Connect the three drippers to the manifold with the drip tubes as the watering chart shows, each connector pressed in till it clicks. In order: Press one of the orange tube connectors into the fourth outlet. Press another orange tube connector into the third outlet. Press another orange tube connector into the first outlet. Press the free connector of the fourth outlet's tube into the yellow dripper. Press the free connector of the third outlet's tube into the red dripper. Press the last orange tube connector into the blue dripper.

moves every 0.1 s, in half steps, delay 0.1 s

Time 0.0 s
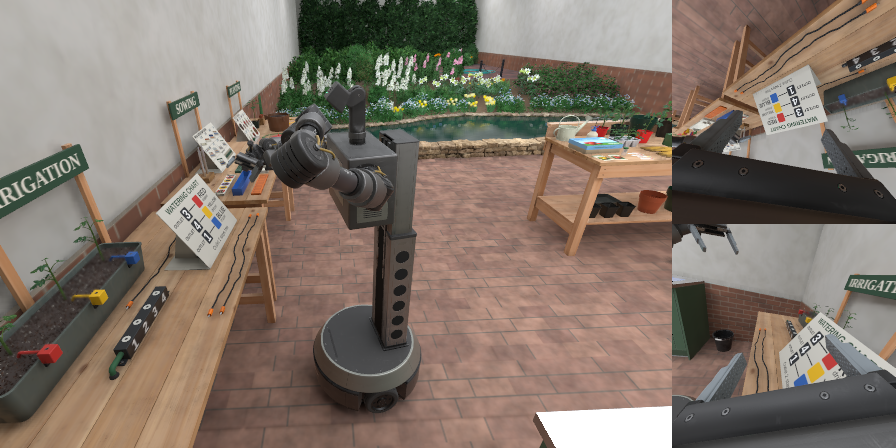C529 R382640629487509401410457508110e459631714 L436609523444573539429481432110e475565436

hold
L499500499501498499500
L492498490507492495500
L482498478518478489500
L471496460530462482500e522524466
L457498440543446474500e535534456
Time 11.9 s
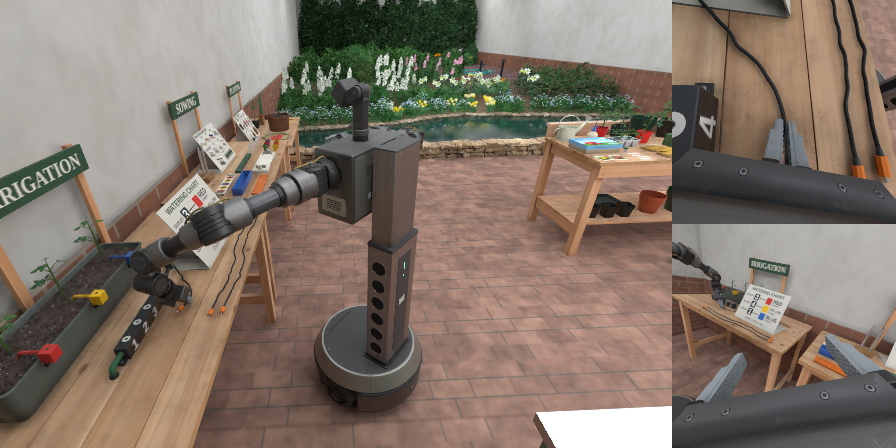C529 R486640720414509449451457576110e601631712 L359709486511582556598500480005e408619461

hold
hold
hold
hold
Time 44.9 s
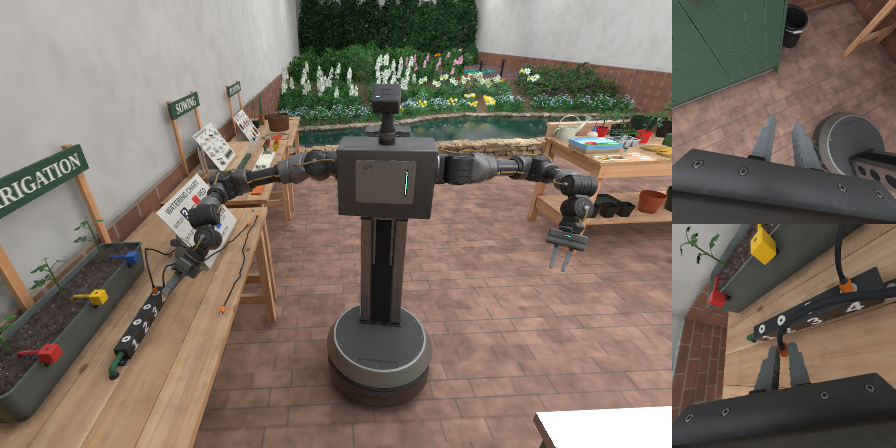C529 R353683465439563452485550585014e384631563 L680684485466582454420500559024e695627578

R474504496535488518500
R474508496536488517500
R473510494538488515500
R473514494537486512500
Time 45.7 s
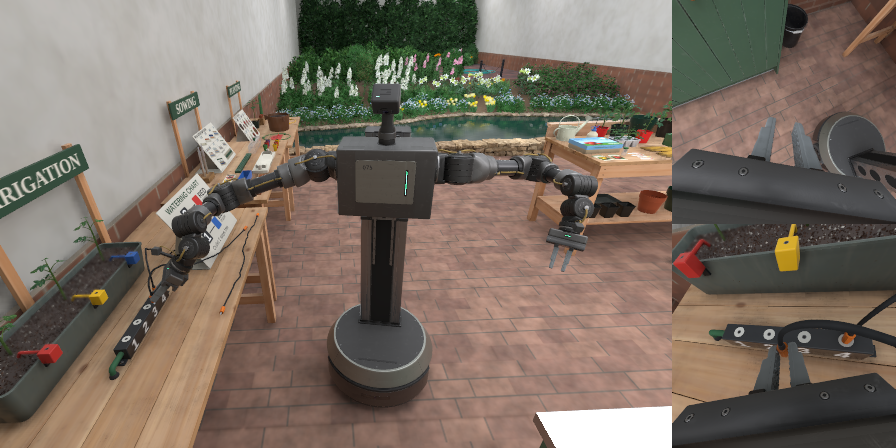C529 R343687463433568472464503593014e387636547 L680684485466582454420500559024e695627578

hold
hold
hold
hold
hold
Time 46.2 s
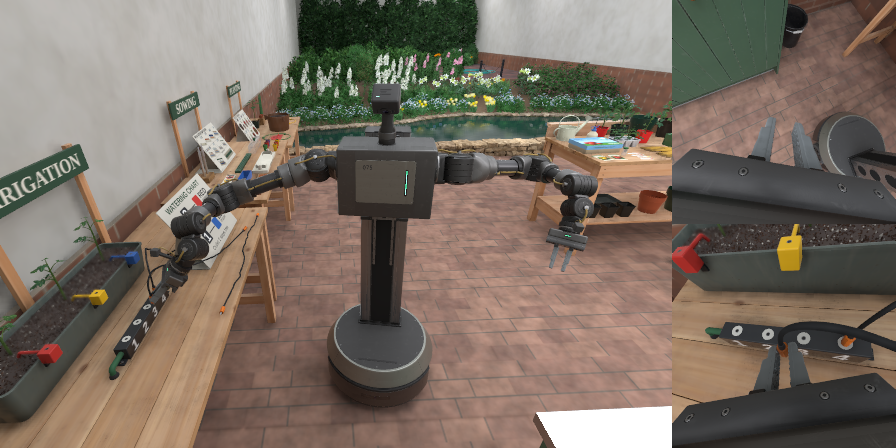C529 R343687463433569473463500593014e388636546 L680684485466582454420500559024e695627578

hold
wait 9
R481504509501500501500
R461508519
R454512523
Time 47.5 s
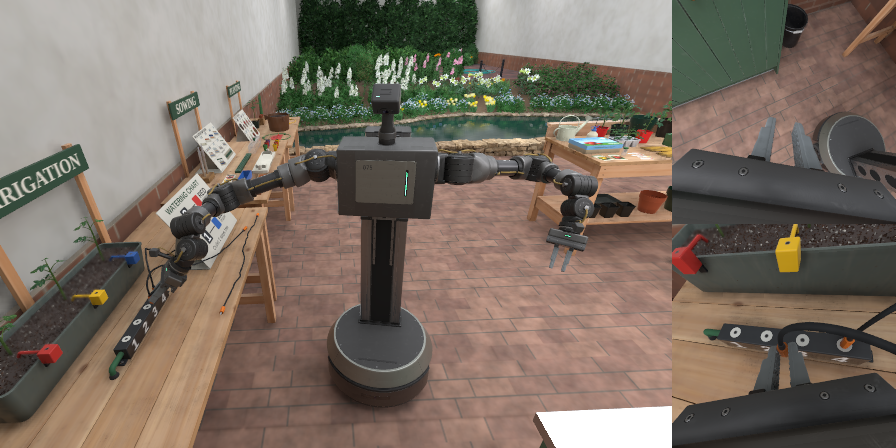C529 R341688464432569473463499593014e387636546 L680685485466582454420500559024e695627578

R461516519501500501500
R471520514
R479520511
R489518506
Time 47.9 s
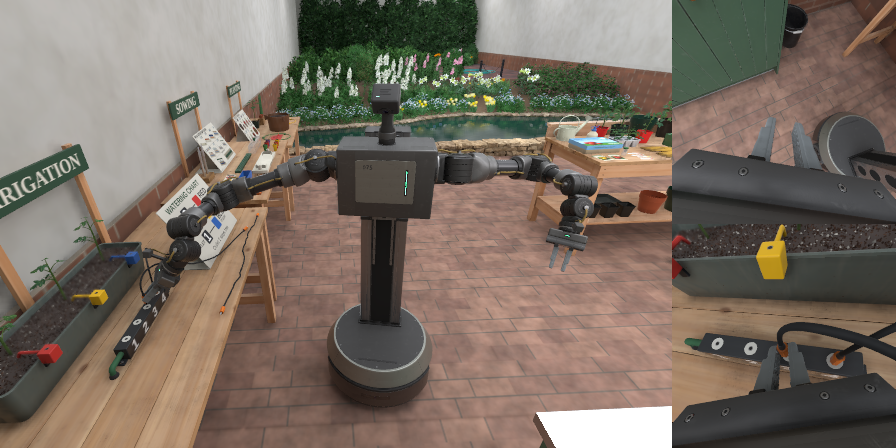C529 R333691468432568474463499593014e387636550 L680684485466582454420500559024e695627578

R497516503
R501514501
R503514500
R501516499
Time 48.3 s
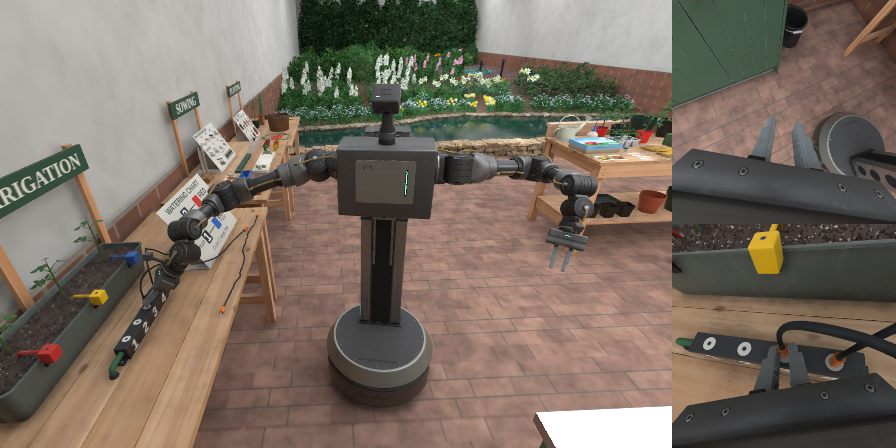C529 R333694468432568474463499593014e387636550 L680684485466582454420500559024e695627578

R500522500
R500524500
R500526500
R499528499
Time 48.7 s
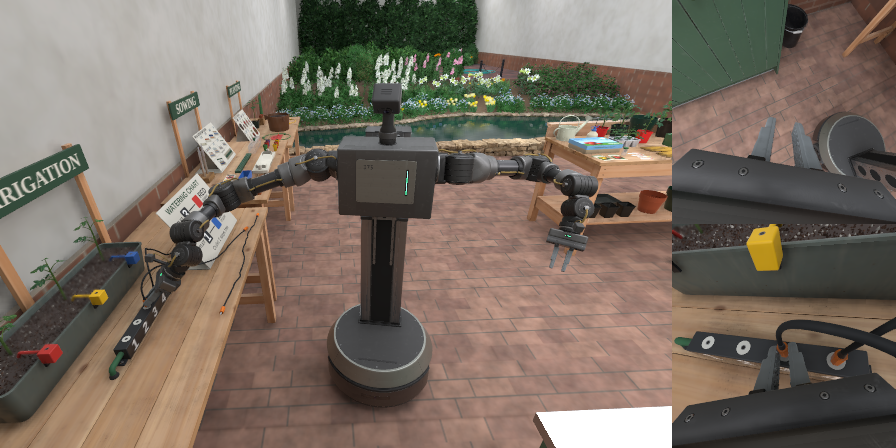C529 R333696468431567473464499593014e387637551 L681685486466582454420500559024e695627578

R499526499504498496500
R500520500
hold
hold
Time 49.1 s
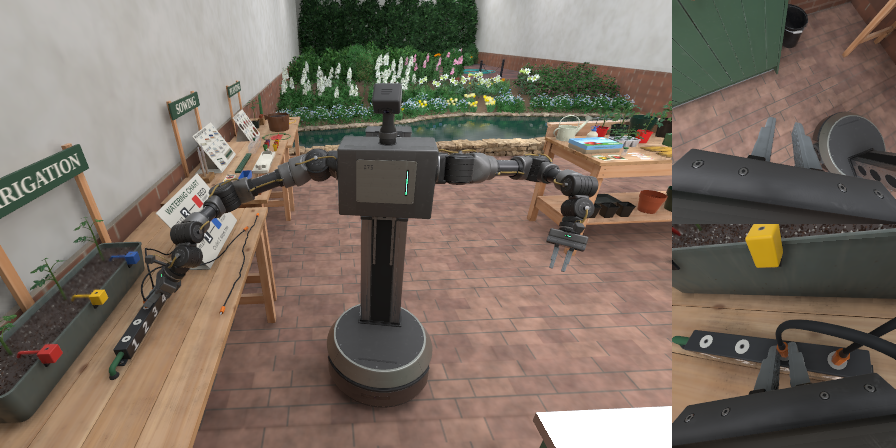C529 R333697468431567473463499593013e387638550 L681685486466582454420500559024e695627578

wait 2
R499508501
R499498501
R499496501
hold
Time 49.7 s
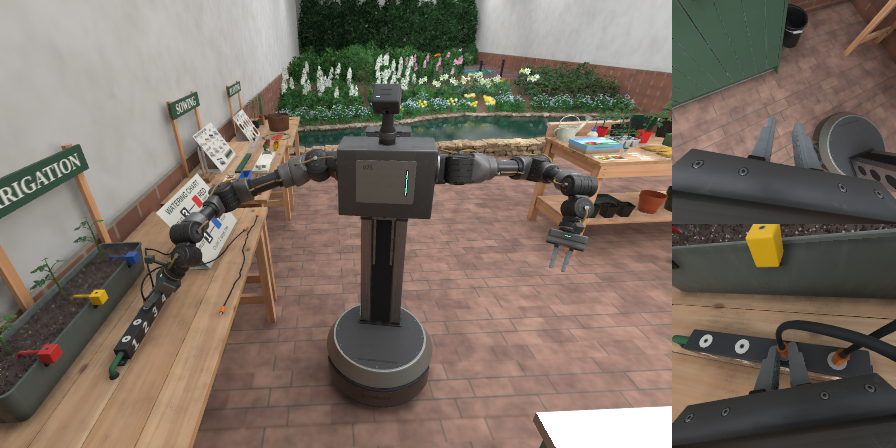C529 R333697468432568474463499593013e387637550 L680685485466582454420500559024e695627578

hold
R500496500500502500511
hold
hold
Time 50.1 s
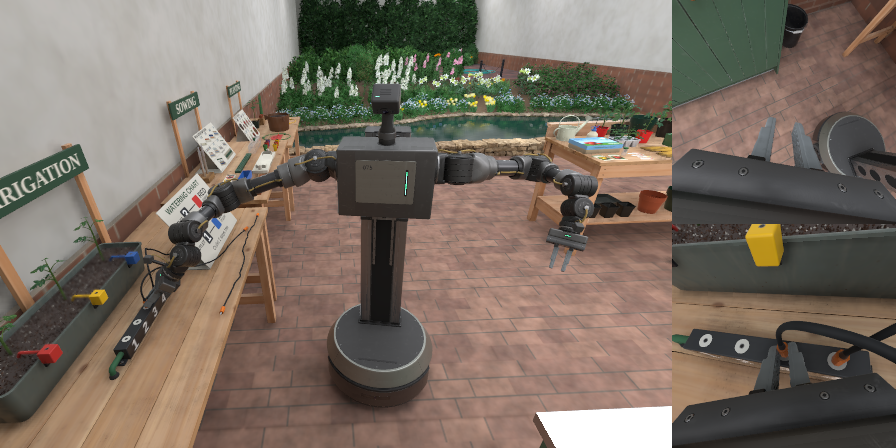C529 R333697468432569474463498593013e387637550 L680684485466582454420500559024e695627578

hold
hold
hold
hold
hold
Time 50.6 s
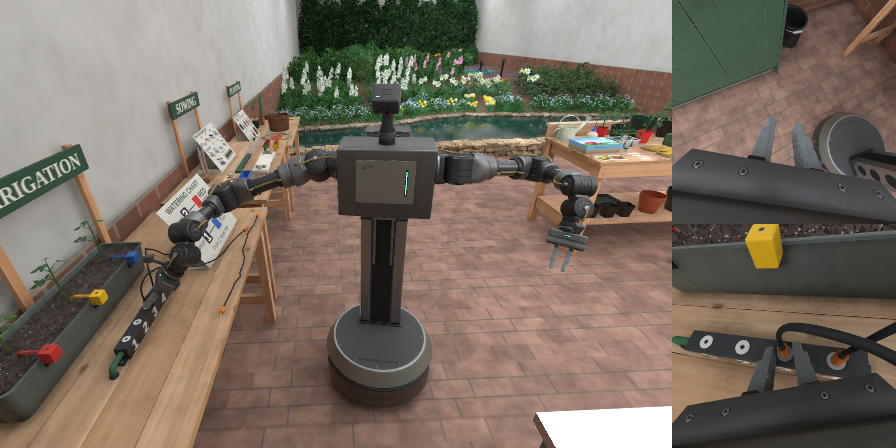C529 R333696468432569474463499593024e387637550 L680684485466582454420500559024e695627578

hold
R501500499
hold
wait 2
R516484506
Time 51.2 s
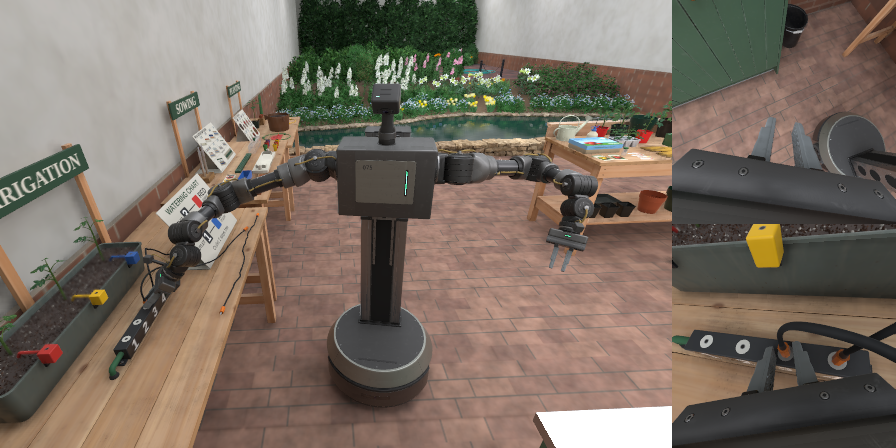C529 R333696468432569474463498593024e387637550 L680684485466582454420500559024e695627578

R532470513497500500500
R536464514487504496500
R534470510476510491500
R529476507467514489500
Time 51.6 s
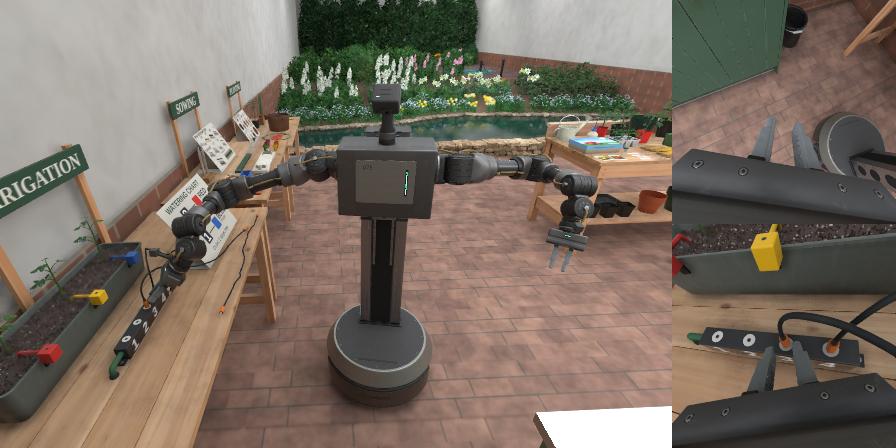C529 R338691470433568471465504594024e386635553 L680684485466582454420500559024e695627578

R527482506464516486500
R529486504464516483500
R530484503464516483500
R531486504465514482500
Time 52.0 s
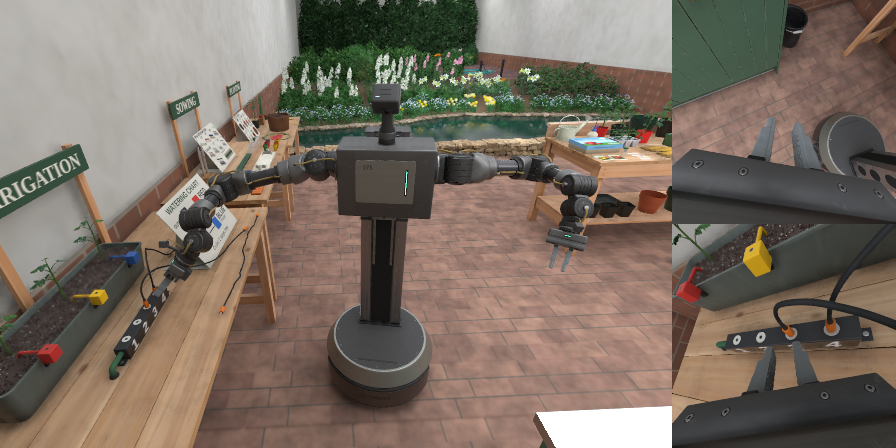C529 R344687471435566462477531592024e384632560 L680684485466582454420500559024e695627578

R534488504466514480500
R534488504468514479500
R536490503468512479500
R537490504468512476500
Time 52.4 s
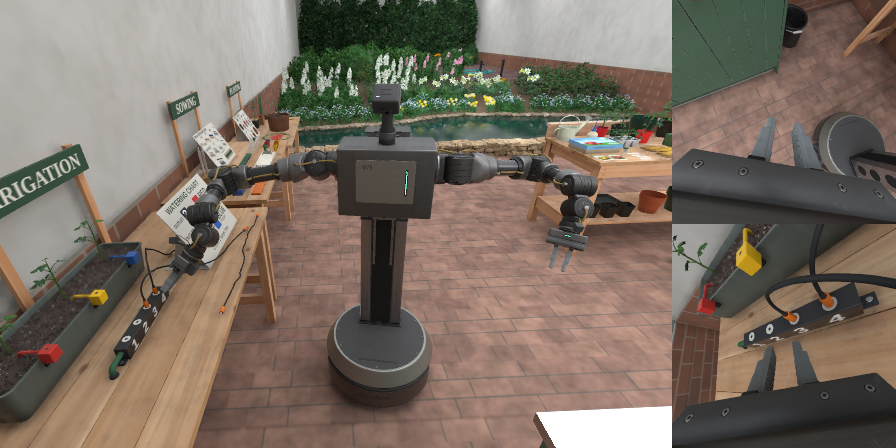C529 R351685472440565453492554584024e383627567 L680684485466582454420500559024e695627578

R538490505469512475500
R538490505472514472500
R540494504475514472500
R540494504473512470500
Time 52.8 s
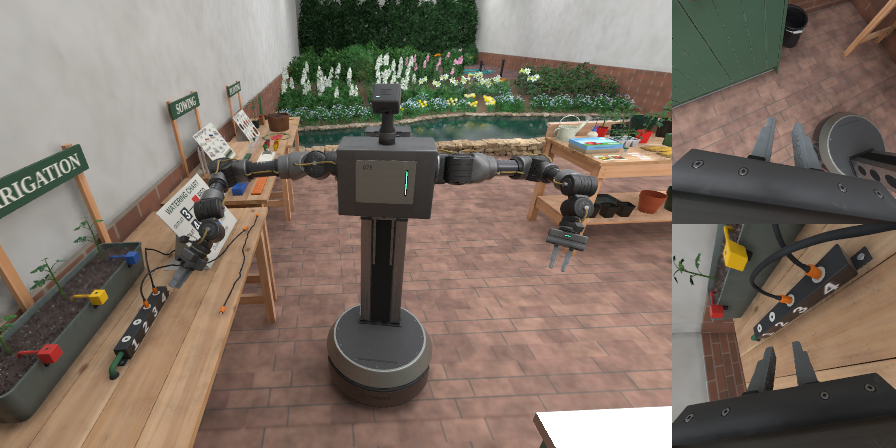C529 R359683473447564445511570571024e383621572 L680684485466582454420500559024e695627578

R540494504476512470500
R541494505477512469500
R543496504479514467500
R541498505480514466500
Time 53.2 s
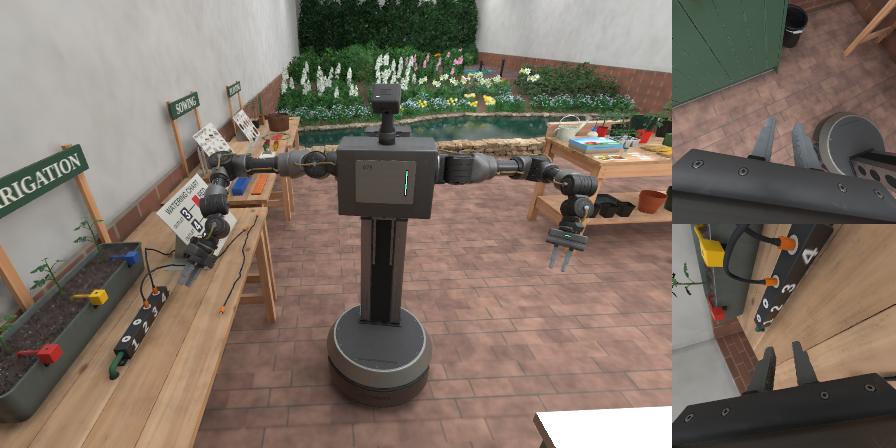C529 R367682474455564438532576556024e383615575 L680684485466582454420500559024e695627578

R540498504481514464500
R540500504484512464500
R538500505487514464500
R538502505488514462500
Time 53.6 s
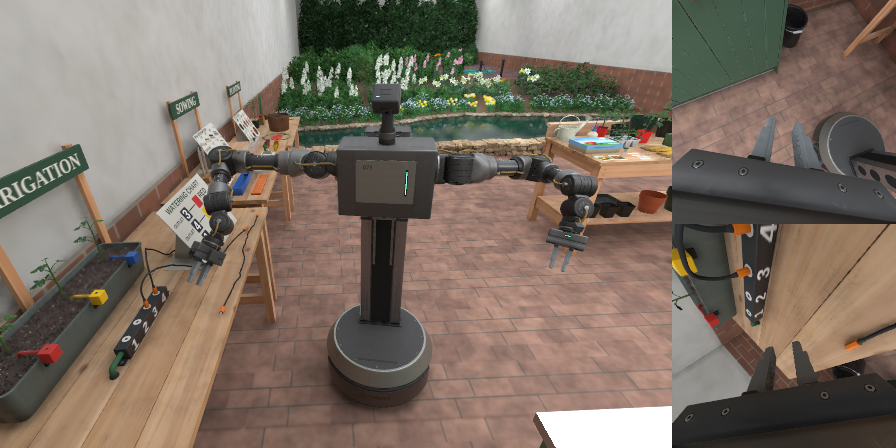C529 R375681474465566434555572542024e383611577 L680684485466582454420500559024e695627578

R537504504490516464500
R537506504493516464500
R536508503494516462500
R531510504494516462500
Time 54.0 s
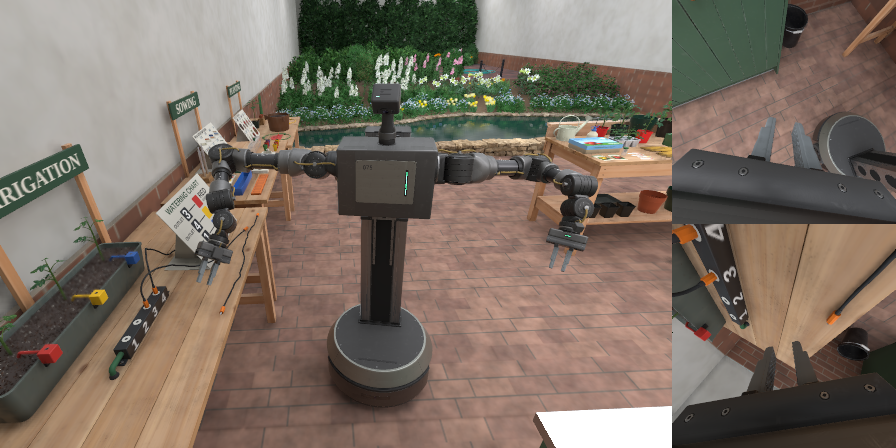C529 R384682475476570433579555529024e383609578 L680684485466582454420500559024e695627578

R530514503497516462500
R528518501500516462500
R524520500501518463500
R521524500503520464500
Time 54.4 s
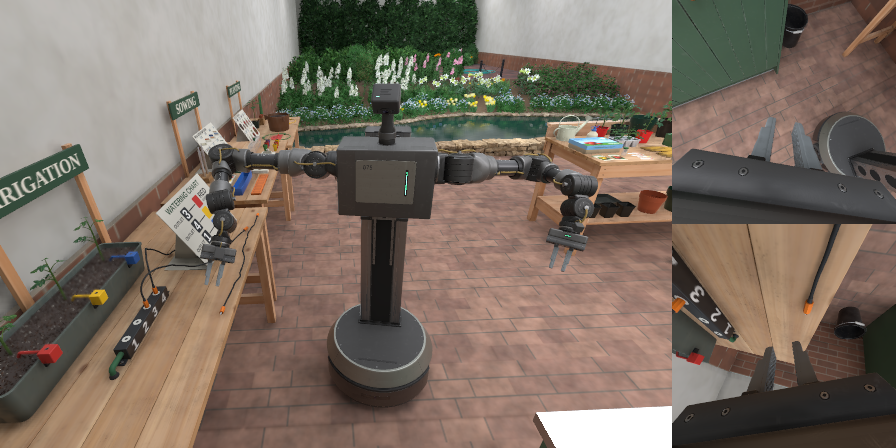C529 R389685476486574434592535519024e383609578 L680684485466582454420500559024e695627578

R518526501505520464500
R515532498507520466500
R513536498507520466500
R507530498507516474500
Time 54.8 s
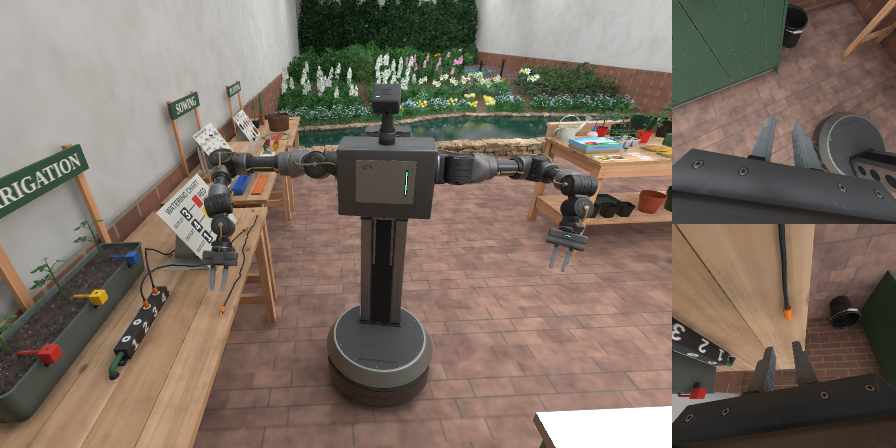C529 R392691475495578438599511506024e383613576 L680684485466582454420500559024e695627578

R503520500505510483500
R500508500
R501504501
hold
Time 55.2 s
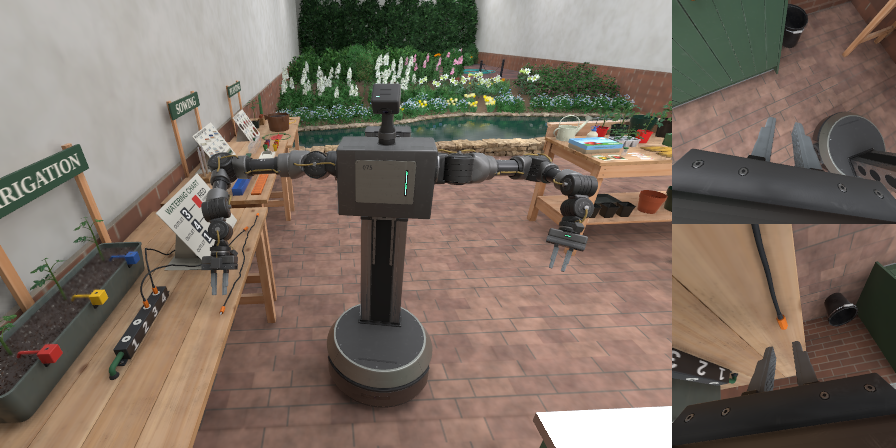C529 R393695475500580440600500500024e383617575 L680684485466582454420500559024e695627578

hold
R500500500500502500500
hold
R500500500500500500500
hold
